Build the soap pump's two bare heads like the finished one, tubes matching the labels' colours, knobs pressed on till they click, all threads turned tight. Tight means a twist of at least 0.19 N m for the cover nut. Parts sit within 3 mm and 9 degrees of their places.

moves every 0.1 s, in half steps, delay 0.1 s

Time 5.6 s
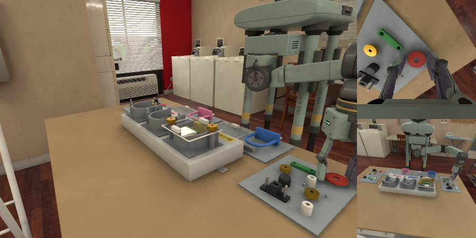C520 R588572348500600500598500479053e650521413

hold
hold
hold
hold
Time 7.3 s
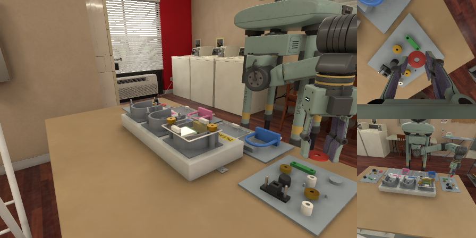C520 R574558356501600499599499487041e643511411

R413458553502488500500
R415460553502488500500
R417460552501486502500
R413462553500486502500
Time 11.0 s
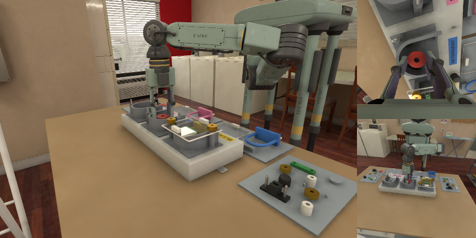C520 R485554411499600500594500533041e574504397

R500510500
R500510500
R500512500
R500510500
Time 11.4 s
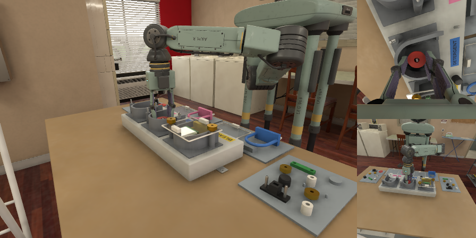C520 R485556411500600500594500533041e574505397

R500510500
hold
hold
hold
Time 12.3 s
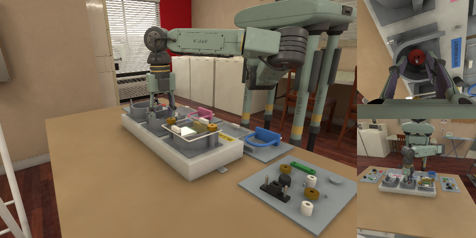C520 R485557411499600500594501533047e574506397

hold
R500478500
R500454500
R505436495500498498500
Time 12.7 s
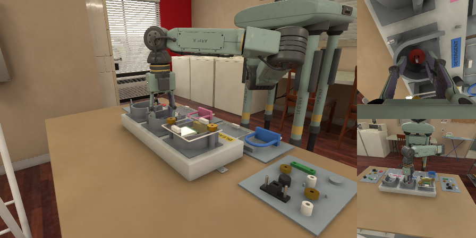C520 R485554411499600500594501533048e574504397

R514434485500496498500
R537450460500494498500
R561474435500492500483
R573492423502490500500
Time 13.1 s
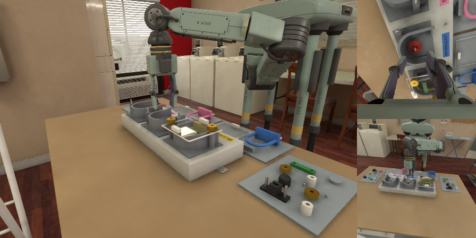C520 R490542405500600500593500536047e581500398

R574498419500490498500
R574500419500490498500
R575500420500490500500
R573500421500490500500
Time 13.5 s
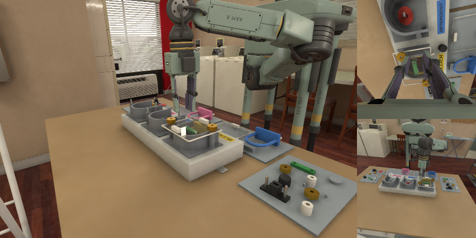C520 R508542385500600501590500544031e596502397

R574502419498490500500e552502505
R573504421499492498500
R575508420500490498500
R570520425500490500500
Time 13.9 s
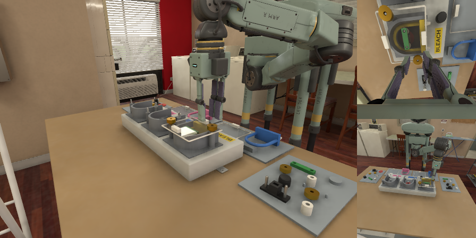C520 R524542368500600501586499550031e606504397

R571532423498490500500
R565542429498490500500
R565552429500490500500
R560554432500492500500
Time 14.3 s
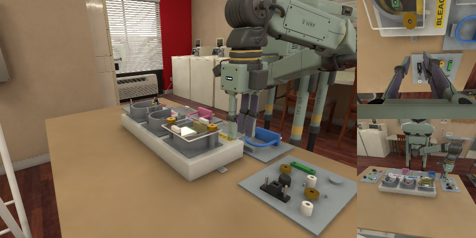C520 R537550354500600501583500556031e614510397

R559554434498492500500
R545542451498492500500
R533530467
R516514483498498500500
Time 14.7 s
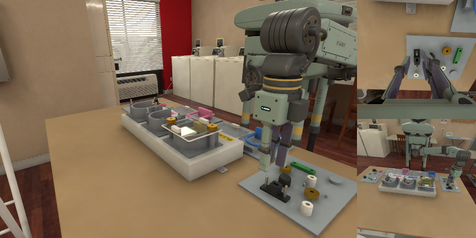C520 R549560341500600501579500561031e618515396

R506504493
hold
hold
R498522500500498500500
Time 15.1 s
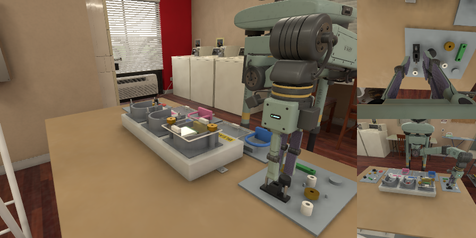C520 R550561340500600500579500561031e619516397

R500542498
R500544498
R500534500
R500520502
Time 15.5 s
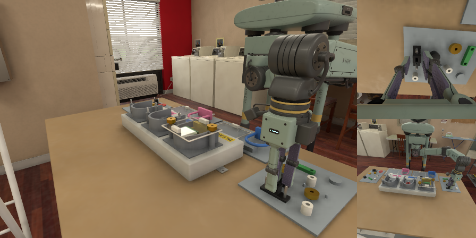C520 R550570340500600501579500562031e620520396

hold
hold
R500500500500500500481
hold
hold
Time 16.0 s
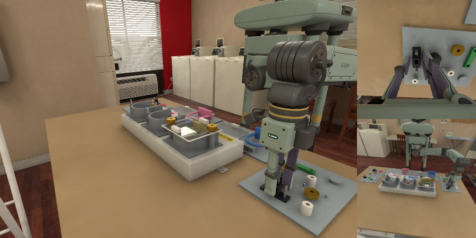C520 R550570340500600500579500562023e620520396

hold
hold
hold
hold
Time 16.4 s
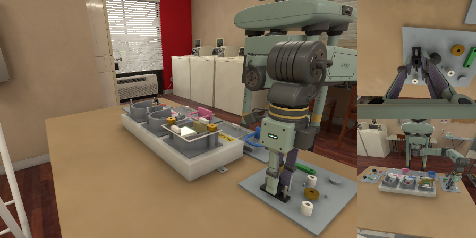C520 R550570340500600500579500562020e620520396

hold
hold
hold
R500476500
R495452503
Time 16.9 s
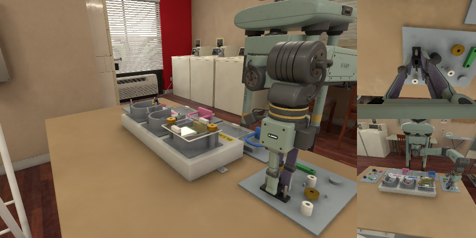C520 R550569340500600501579500562020e620519396

R481434520
R464432538
R452432554499502498500
R446436561
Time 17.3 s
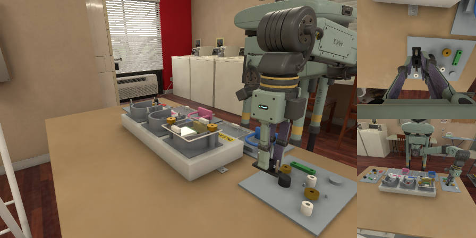C520 R542553349501600499579500561020e616511397

R443440564500502500500
R441442564
R438450567502502500500
R436462569
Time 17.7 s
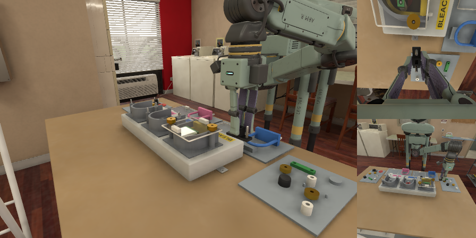C520 R529541363500600500580500560020e610504398

R433478572500502500500
R430488575
R430494575
R430498575502502500500
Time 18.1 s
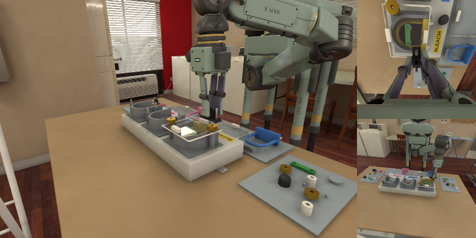C520 R514538380501600499580500560020e600500398

R429500577
R429500577
R429500577500502502500e443484506
R430500575e440484510
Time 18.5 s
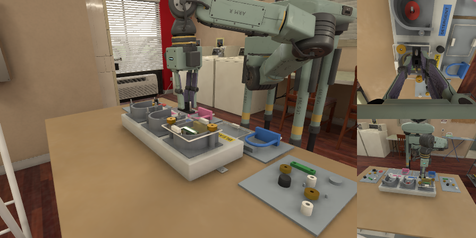C520 R498538396501600499581500559020e588497399

R430500575502502500500e436488511
R432504574502502500500e431508504
R449522555500502502500e446530493
R469540535e467534490
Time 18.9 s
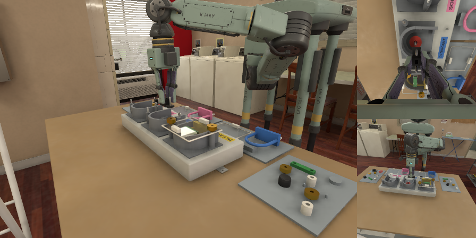C520 R487541410501600499582500557020e574499400

R486540515
R497532505
R500522498
R500518498
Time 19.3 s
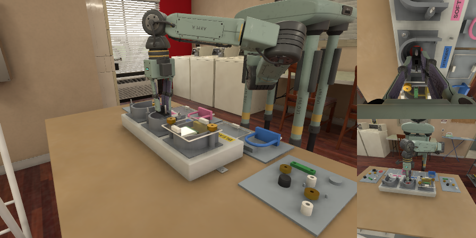C520 R485548411500600499582500558020e573503398

R500510500
hold
R500500500
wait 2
R500504500500502500500
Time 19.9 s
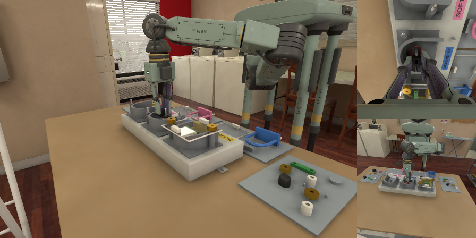C520 R485549412500600500582500557020e573503398

R500508500502502500500
R500510500
R500510500
R500510500
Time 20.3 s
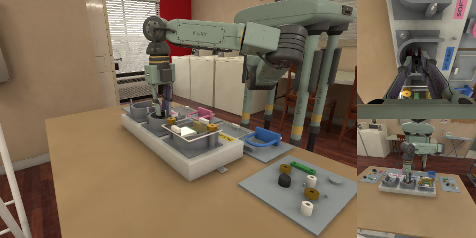C520 R485551412500600500582500557020e573505397

R500510500
R500510500
R500510500
R500510500
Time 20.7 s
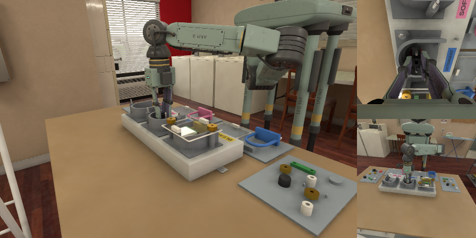C520 R485553411500600500582500557020e573506397

R500510500
R500510500
R500510500
R500510500
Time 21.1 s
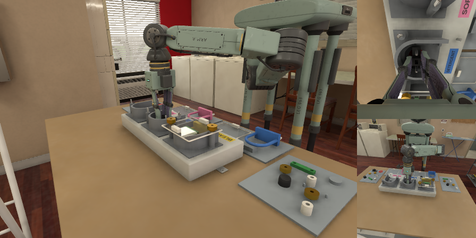C520 R485556412500600500582500557020e573507396

R500510500
hold
hold
R500500500500500500510
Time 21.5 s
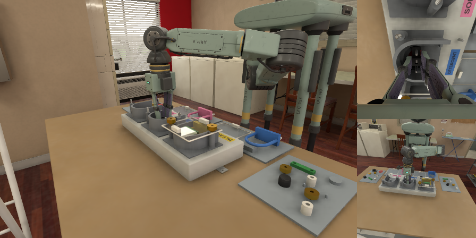C520 R485557412500600500582500557020e573507396

R500500500500500500507
hold
hold
hold
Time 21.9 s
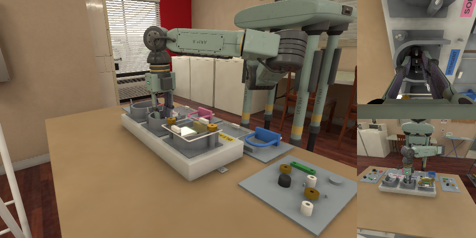C520 R485557412500600500582500557027e573507396

hold
R500478500
R502454500
R511436499
R526434496
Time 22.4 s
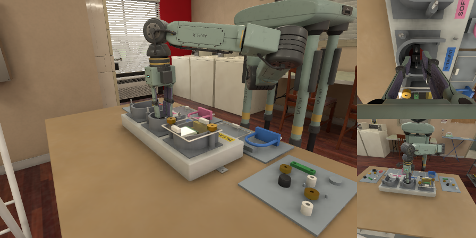C520 R486548411500600500582500557027e574504397

R559452494
R589478489
R604494489
R608500488500502498500
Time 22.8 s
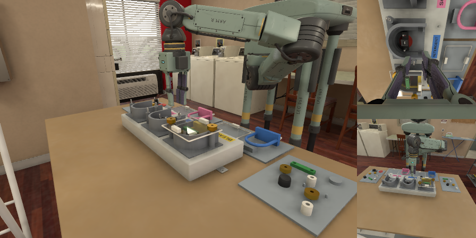C520 R506542409499600500582501557027e590501397

R608506488
R606512487
R606520489
R604528489
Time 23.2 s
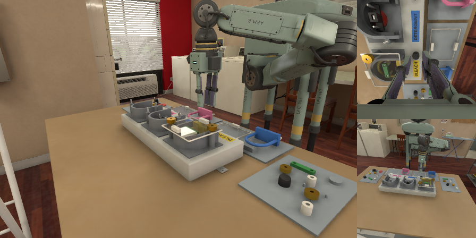C520 R526544407499600500583501556027e613506398

R602534488500500498500e600530527
R602536488e608508545
R602536488e604510553
R601536490e598526553
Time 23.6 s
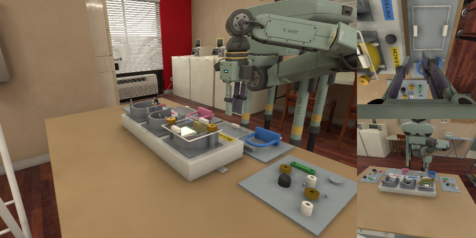C520 R550552404500600500583501556027e636510406

R599538490e595514567
R591534490e584506570
R576526492
R551516494
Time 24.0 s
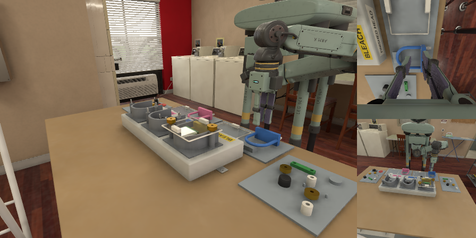C520 R567558402499600500583500556027e654514420

R526510496
hold
hold
hold
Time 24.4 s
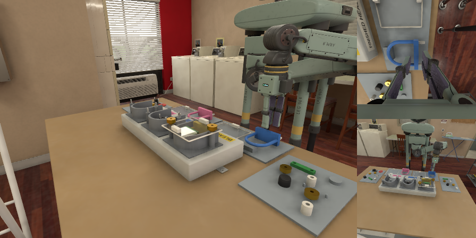C520 R570560401500600500583500556027e657516422

R500520500
R498538500
R498540500500498500500
R498530500
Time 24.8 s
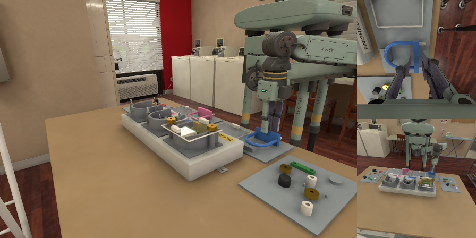C520 R570567401500600500582500557027e657519421

R500516500
hold
hold
R500500500500500500480
hold
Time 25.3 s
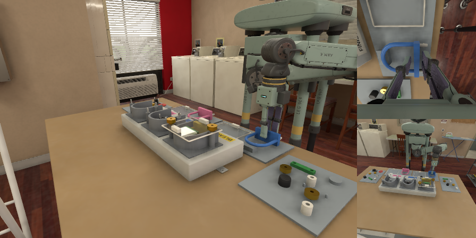C520 R570568401500600500582500557026e657520421

hold
hold
hold
hold
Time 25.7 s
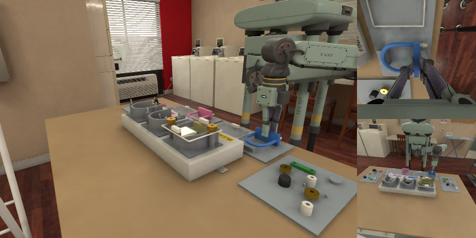C520 R570568401500600500582500557012e657520421

hold
hold
hold
hold
R500476500
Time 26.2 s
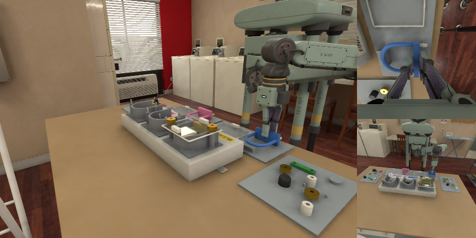C520 R570568401500600500582500557011e657520421

R493452502
R474434506
R452426511
R435428515
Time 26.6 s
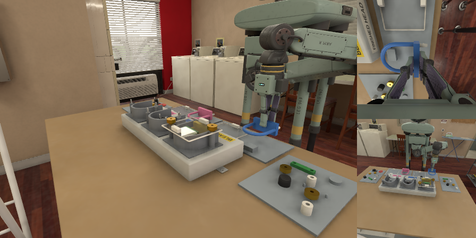C520 R563553403500600500582500557011e652512418

R424434516
R415440518
R413448520e417462459
R406456520e409480453
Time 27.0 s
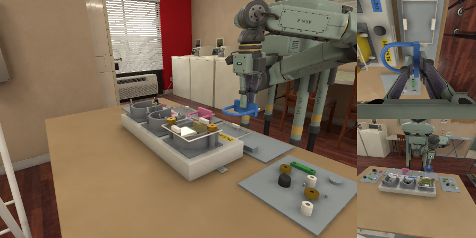C520 R547541407501600500582499557011e634501410

R406468520
R402478521
R400486521e400486471
R400494521e397506466
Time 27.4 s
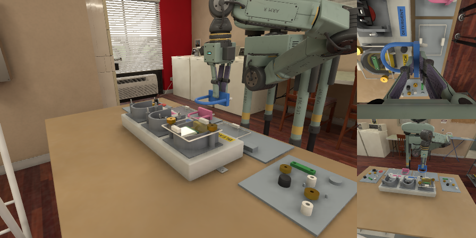C520 R526536411501600500582499557011e613496403

R398500522e397502477
R400502523
R402502521
R413510518e414518491
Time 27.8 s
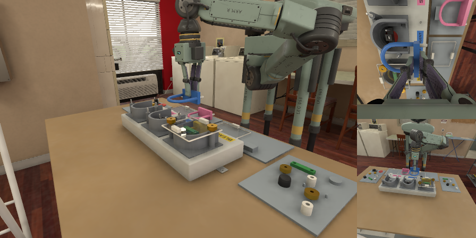C520 R501536417501600500582499557011e590495400

R435520513e431534487
R466526506
R489526501
R500524498
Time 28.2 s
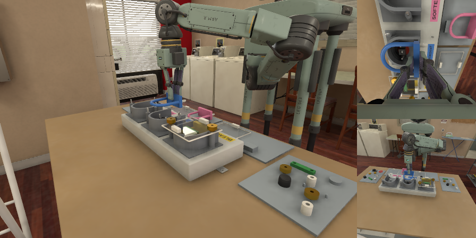C520 R494541418500600500582500557011e580500398

R500520498
hold
R500502500
hold
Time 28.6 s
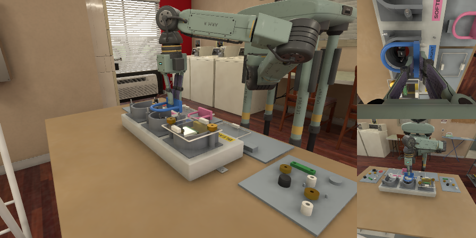C520 R494544418500600500582500557011e580501397

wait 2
R502500500
R502504500
R500508500500498502500
R500512500
R500512500
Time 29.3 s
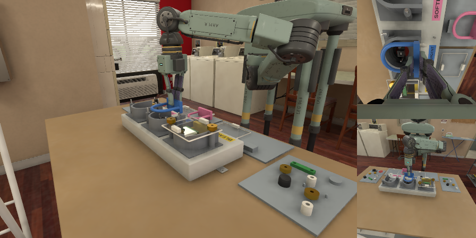C520 R495545418499600500582501557011e581502397

R500510500
R500510500
R500510500
R500510500
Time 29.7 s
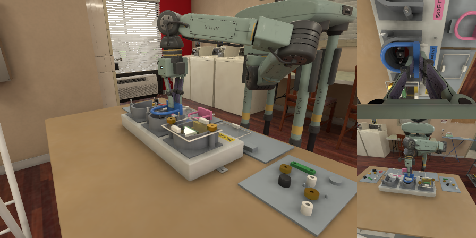C520 R495547418499600500582501557011e581503397

R500510500
R500512500
R500512500
R500510500
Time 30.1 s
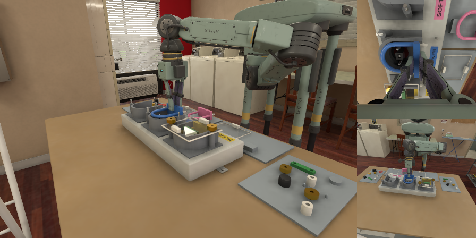C520 R495550418499600500582500557011e581504396

R500510500
R500510500
R500510500
R500510500
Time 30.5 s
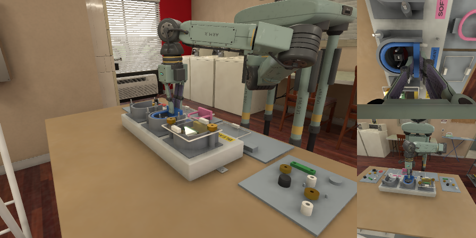C520 R495552418499600500582501557011e581505396

R500510500
R500510500
R500510500
R500510500
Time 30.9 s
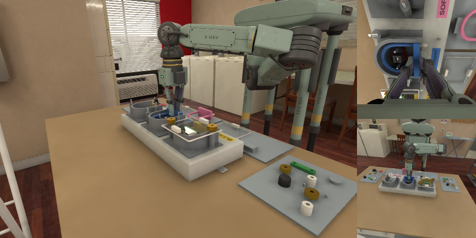C520 R495555418499600500582500557011e581506395

hold
R500502500
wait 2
R500500500500500500510
R500500500500500500509
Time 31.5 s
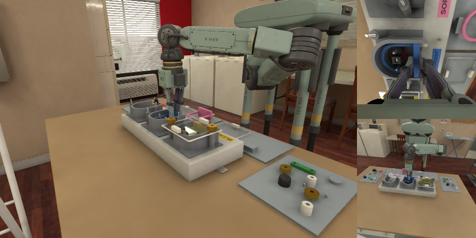C520 R495555418500600500582501557012e581506395

hold
hold
hold
hold
R500478500
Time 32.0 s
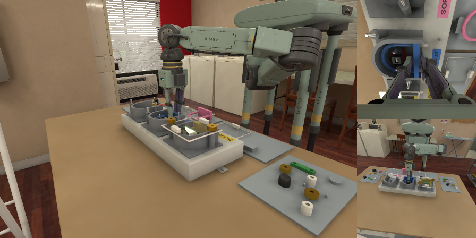C520 R495555418499600500582501557020e581506395

R502456499
R513438489500504500500
R529438474500506498500
R550458455500506498500
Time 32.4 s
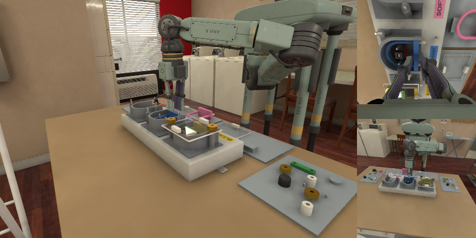C520 R498544415500600500583500555020e584502397

R567484438500508500507
R577498428500508500500
R579500431500508498500
R579500431500508498500
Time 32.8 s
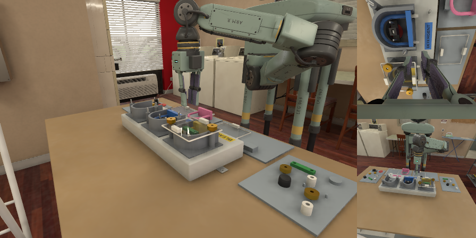C520 R511542403500600500586500551027e600506396

R576500432500508498500
R577502430500506498500e571492520
R577502428498506500500e570488524
R577504430498508500500e562504517
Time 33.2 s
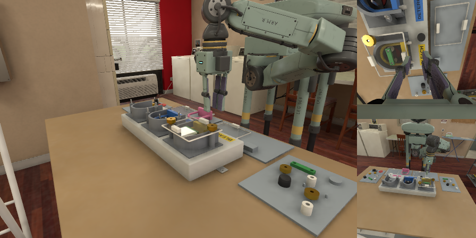C520 R528542388500600501589500546027e616506399

R577510430500508500500e556512516
R575520432500508498500e552498523
R572528435499508498500e548500522
R574536436498508500500
